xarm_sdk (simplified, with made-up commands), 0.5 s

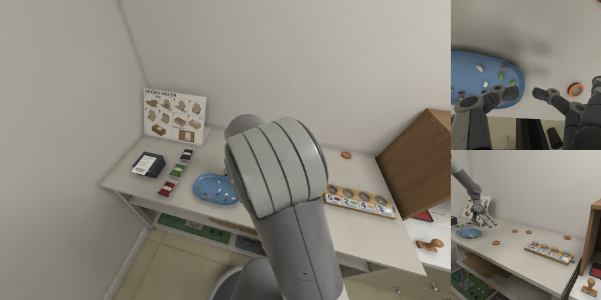R 434 340 87, 5 -10 -99, 39 -91 11, 23, tips 0 -24 158, 30 124 157, 0 22 161, -30 125 157. Base. Camera 10 195 764, 60 33 -73, 48 -88 0
arm.set_servo_cartesian([434.3, 339.9, 86.8, 173.5, -0.3, 23.1])
arm.set_gripper_position(128)
arm.move_thumb(0.0, -24.4, 157.9)
arm.move_index(30.3, 124.1, 157.2)
arm.move_middle(0.0, 21.9, 160.6)
arm.move_ring(-30.3, 124.5, 156.9)
base.move(0.0, 0.0, 0.0)

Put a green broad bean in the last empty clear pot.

arm.set_servo_cartesian([407.9, 393.6, 20.4, 174.0, -0.2, 22.1])
arm.move_thumb(0.0, -24.6, 157.9)
arm.move_index(30.3, 124.0, 157.6)
arm.move_middle(0.0, 22.0, 160.5)
arm.move_ring(-30.3, 125.1, 157.3)
